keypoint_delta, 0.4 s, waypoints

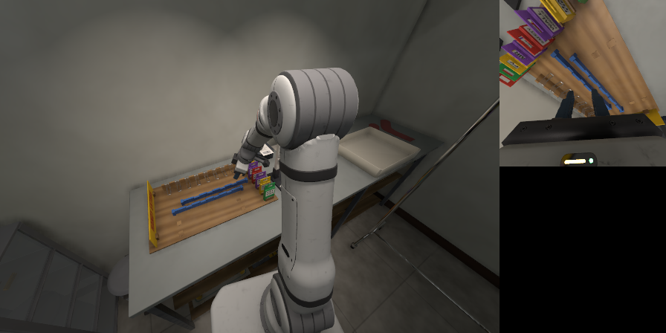R -59 532 558, -32 92 22, -17 18 -97, 33. Base. Head -14 41. Camera 715, 0 66 75, 100 0 0

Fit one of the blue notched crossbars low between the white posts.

R369545501522522460565513460 B500500500
